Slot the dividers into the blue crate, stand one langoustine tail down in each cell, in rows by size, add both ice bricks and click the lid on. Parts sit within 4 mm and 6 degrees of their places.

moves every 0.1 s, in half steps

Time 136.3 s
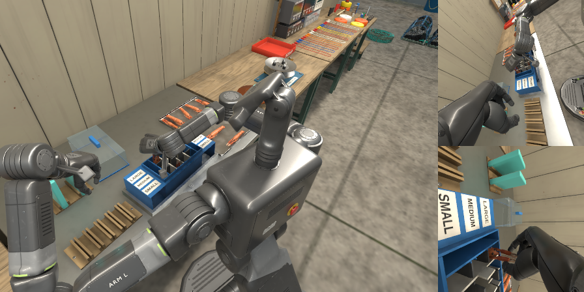C543 R450687435507578562401500511012t515527624i515564625m506544571r490541563l478539556e523645462 L426645357500600500480500402010t515471624i516435626m506457574r490460566l479460559e430652284

R503496501t501508498r500500497l501501498
R502486499i501492498m500500497l501501498
R501474497503500501500t500507498m500500497r500501497l501501498
R500468496m500500497
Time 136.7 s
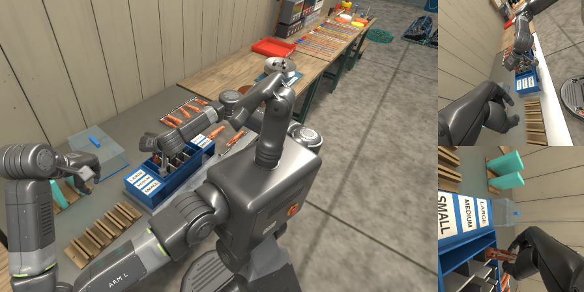C543 R450684434507577563401500511012t515527624i515563625m506544567r490541560l479541554e523644461 L426645357500600500480500402010t515471624i516435626m506457574r490460566l479460559e430652284

R500468496504500500500
R500468496i501493498m500501498r500501498l500500499
R500466496504500500500e490472489
R500456496e493452490
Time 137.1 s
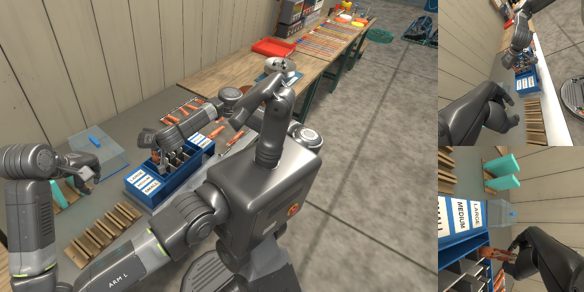C543 R449677433507576565401500511012t515527624i516563625m506545564r490542558l479541552e522640460 L426645357500600500480500402010t515471624i516435626m506457574r490460566l479460559e430652284

R502444495504500498500e493434486
R503428496502500499500e500418487 Le500502500
R502416499e503418485
R503410501e509414482
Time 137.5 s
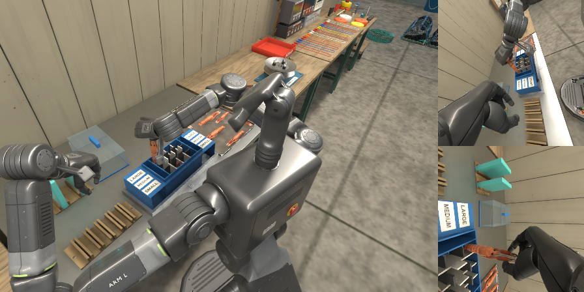C543 R449663432507575566401500511012t515527624i516563625m506545564r490542557l479541552e522625458 L426645357500600500480500402010t515471624i516435626m506457574r490460566l479460559e430652284

R502412499500500500500e514410479
R502428499e516420478
R503444501e511446481
R501468502
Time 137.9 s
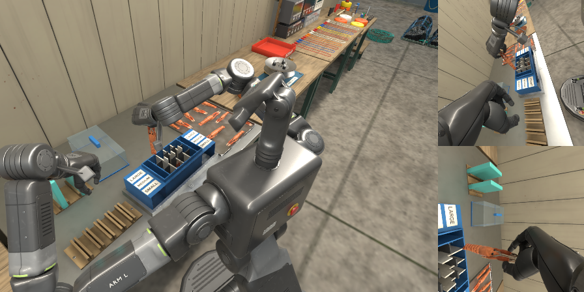C543 R449649432508575566401500511012t515527624i516563625m506545564r490542557l479541552e525610455 L426645357500600500480500402010t515471624i516435626m506457574r490460566l479460559e430652284

hold
hold
hold
hold
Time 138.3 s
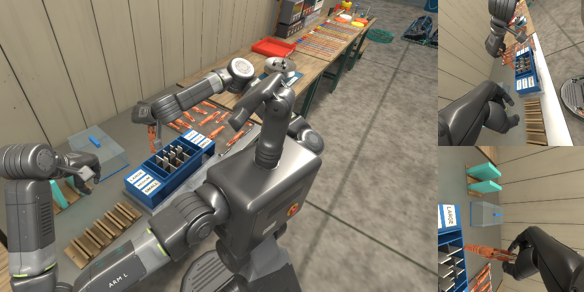C543 R449649432508575566401500511012t515527624i516563625m506545564r490542557l479541552e525609455 L426645357500600500480500402010t515471624i516435626m506457574r490460566l479460559e430652284

R504522503502500499500
R504548503
R502572504502500499500
R501582502
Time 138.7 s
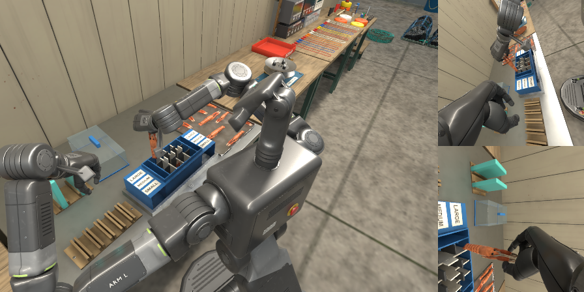C543 R449659433508574567401501511012t515527624i516563625m506545564r490542557l479541552e524613455 L426645357500600500480500402010t515471624i516435626m506457574r490460566l479460559e430652284

R501588502e481560507
R503588501e483574511
R503586501e485586510 Le500506500
R503580501e488590508
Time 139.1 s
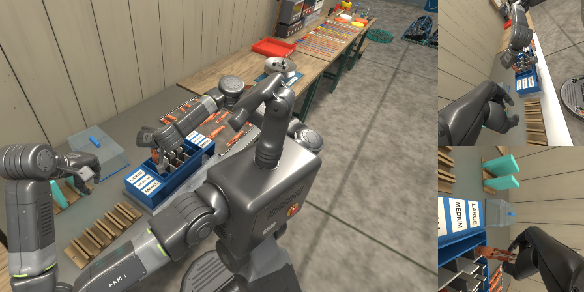C543 R449677432508574567401501511012t515527624i516563625m506545564r490542557l479541552e521627458 L426645357500600500480500402010t515471624i516435626m506457574r490460566l479460559e430652284

R501564502e490586503
R501548502e496568502
R503528501e497542499
hold
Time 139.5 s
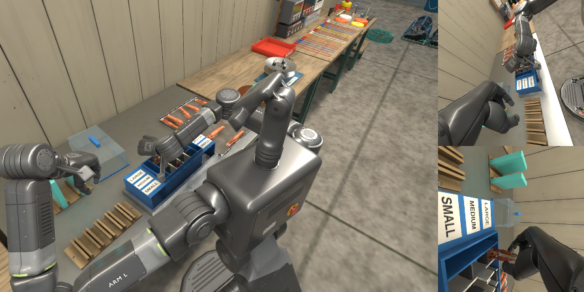C543 R449686433508574567401501511012t515527624i516563625m506545564r490542557l479541552e520641459 L426645357500600500480500402010t515471624i516435626m506457574r490460566l479460559e430652284

hold
hold
hold
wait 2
R502500499
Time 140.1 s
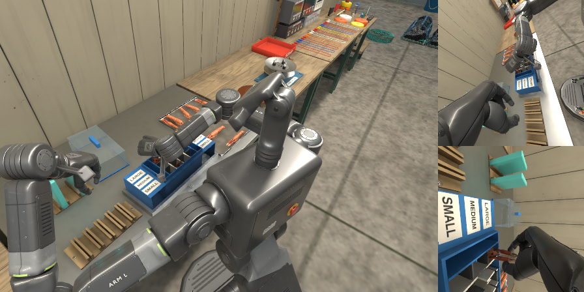C543 R449686433508574567401501511012t515527624i516563625m506545564r490542557l479541552e520641459 L426645357500600500480500402010t515471624i516435626m506457574r490460566l479460559e430652284

R502502499498500501500
R503504501
R501502502
hold
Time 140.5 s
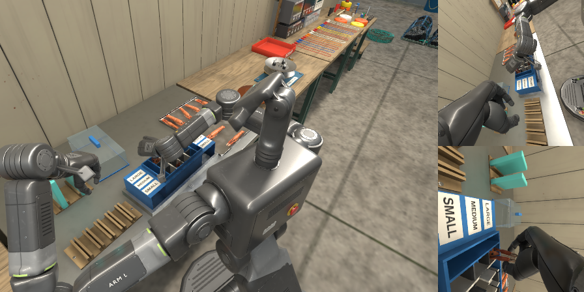C543 R449687432508574566401500511012t515527624i516563625m506545564r490542557l479541552e520642459 L426645357500600500480500402010t515471624i516435626m506457574r490460566l479460559e430652284

hold
hold
Rt499495500i500499500l501500500
Rt499493500i500499500
Rt500493500i500501500
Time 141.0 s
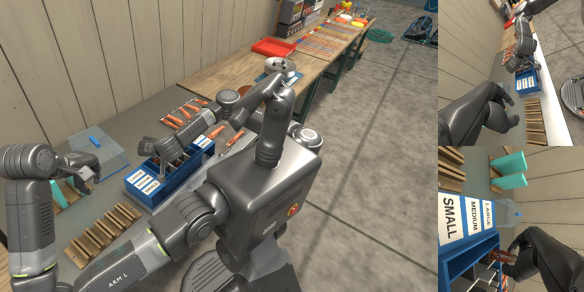C543 R449687432508574566401500511017t514522624i516563625m506545564r490542557l479541552e520642459 L426645357500600500480500402010t515471624i516435626m506457574r490460566l479460559e430652284

Rt500493500i500501500
Rt499494500i500501500
Rt499496500
Rt499499500i500499500
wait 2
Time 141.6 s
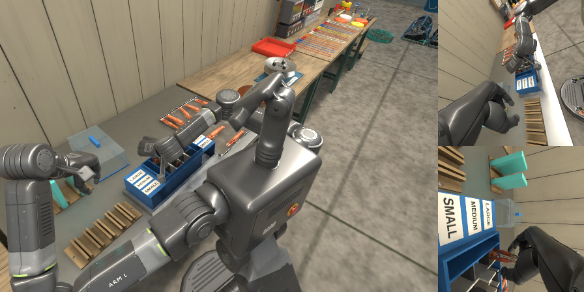C543 R449687432508574566401500511023t513516624i516563626m506545564r490542557l479541552e520642459 L426645357500600500480500402010t515471624i516435626m506457574r490460566l479460559e430652284

hold
R499498503
hold
R498498501
R498498501
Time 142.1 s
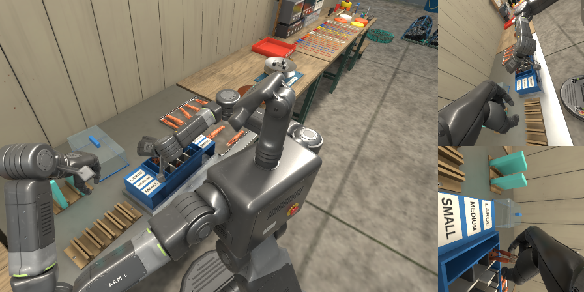C543 R448687432508574566401500511023t513516624i516563626m506545564r490542557l479541552e520642458 L426645357500600500480500402010t515471624i516435626m506457574r490460566l479460559e430652284

R496498502
R496498502
R496498502
hold
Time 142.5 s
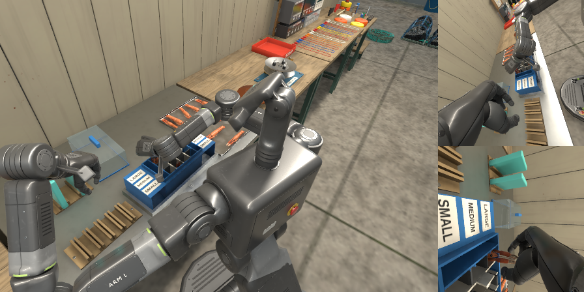C543 R447687433508574566401500511023t513516624i516563626m506545564r490542557l479541552e520642458 L426645357500600500480500402010t515471624i516435626m506457574r490460566l479460559e430652284

R501494502
R503480501
R502462499
R503446492
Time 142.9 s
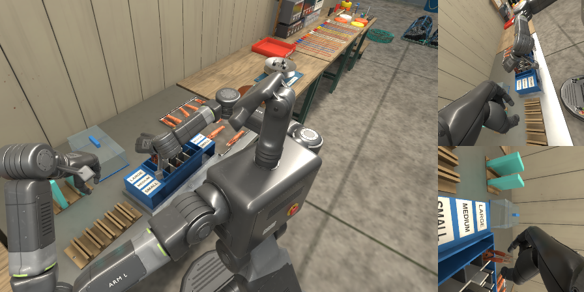C543 R447682432508574567401500511023t513516624i516563626m506545564r490542557l479541552e520640458 L426645357500600500480500402010t515471624i516435626m506457574r490460566l479460559e430652284

R503438483
R506436472e488452481
R507442465e486440473 Le500506500
R505452466e487448475
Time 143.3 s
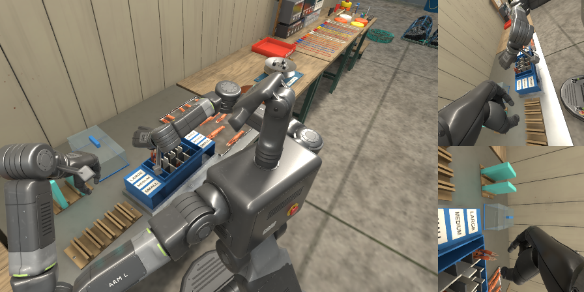C543 R448670426508574567401500511023t513516624i516563626m506545564r490542557l479541552e518631455 L426645357500600500480500402010t515471624i516435626m506457574r490460566l479460559e430653284

R505466475e490458476
R503482487e495474487
hold
hold
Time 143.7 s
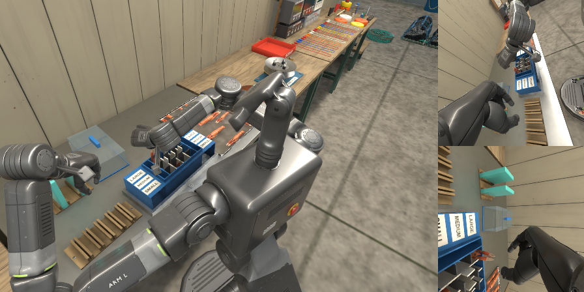C543 R448667424508574567401500511023t513516624i516563626m506545564r490542557l479541552e517625452 L426645357500600500480500402010t515471624i516435626m506457574r490460566l479460559e430652284

hold
R503498501
R503498501
R510502511t502507500i500501500m500499510r500498509l500498507
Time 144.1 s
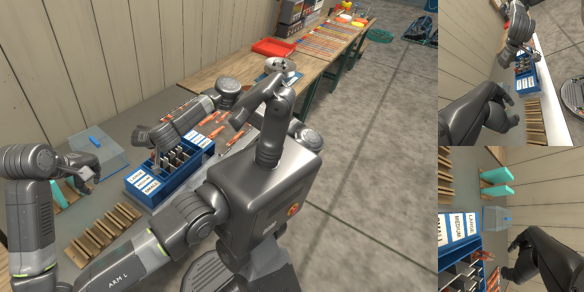C543 R448667424508574567401500511023t513516624i516563626m506545564r490542558l479541552e517625452 L426645357500600500480500402010t515471624i516435626m506457574r490460566l479460559e430652284

R525508528498502501500t502513500
R544514552495508503500t502508499i500495498m500499508r500499506
R560518573488518504500t500501500i499500500r500500502l500500502
R563520580482526505500t500503500e555520559
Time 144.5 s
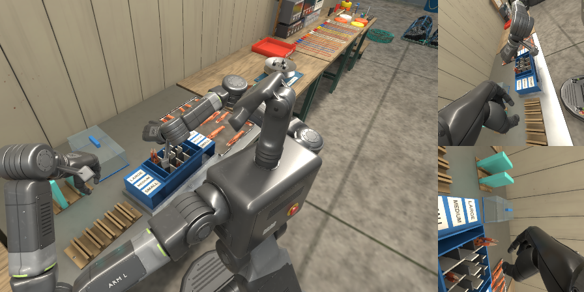C543 R457670435512578561402499519013t515525624i515562625m506543574r490540566l479539559e524628461 L426645357500600500480500402010t515471624i516435626m506457574r490460566l479460559e430652284

R561520576479532504500t501507499i501495499r499500500e559500553
R555516568478534505500t500501500i500502500e557492545
R554514567479534506500t500501500i500501500e561502545
R553518565478534509500t499500501i499505501e564522546
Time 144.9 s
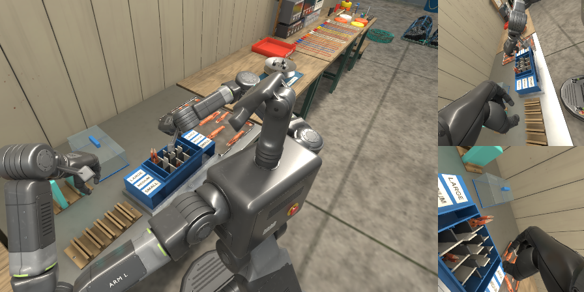C543 R469675448520587545409500541010t515528624i516563625m506543574r490540566l479539560e537629472 L426645357500600500480500402010t515471624i516435626m506457574r490460566l479460559e430653285

R554516567479534511500e567524542
R558518569480534513500r501500500
R558518569481534512500
R557518568482534514500
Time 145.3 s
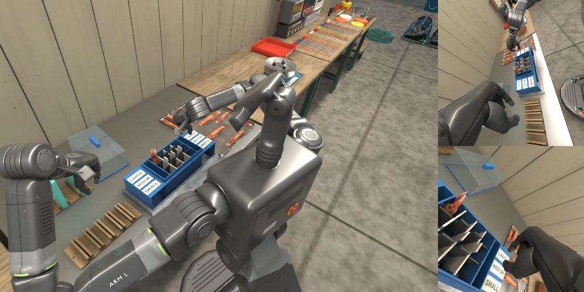C543 R480679461521594527422500562009t515529625i515564625m506543574r490540566l479539560e552635480 L426645357500600500480500402010t515471624i516435626m506457574r490460566l479460559e430653284

R556516566483534515500
R559518567483534515500
R559518567484534517500
R559518567487532518500e588520514
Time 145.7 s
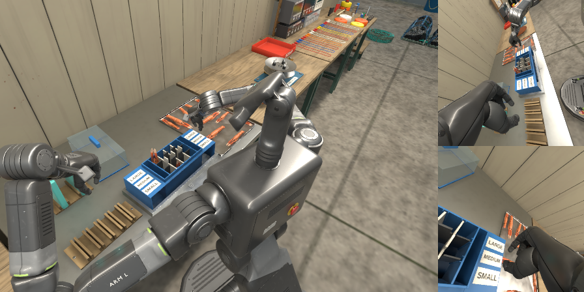C543 R492683474514598511439500579009t515529625i515564625m506543574r490540566l479539560e569641485 L426645357500600500480500402010t515471624i516435626m506457574r490460566l479460559e430653284

R558518565487532518500e587516507
R560518564488534520500e587518503
R560518564490534521500e589520498
R560520564490534521500e581528492
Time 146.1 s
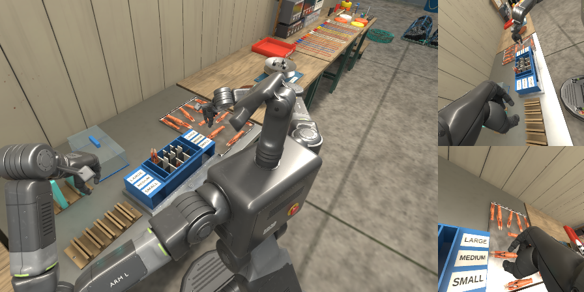C543 R503687487501600501459499591009t515529625i515564625m506543574r490540566l479539560e587645486 L426645357500600500480500402010t515471624i516435626m506457574r490460566l479460559e430653285

R558518565491534522500
R560522566493534522500
R561520563496532522500
R560520561496532522500
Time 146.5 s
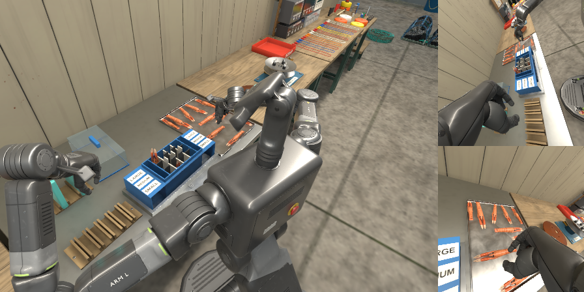C543 R514691500485599498482500598009t515529625i515564625m506543574r490540566l479539560e604649483 L426645357500600500480500402010t515471624i516435626m506457574r490460566l479460559e430653285

R560520561496534522500
R560520561498534523500
R559520562501534524500
R560522561501534524500
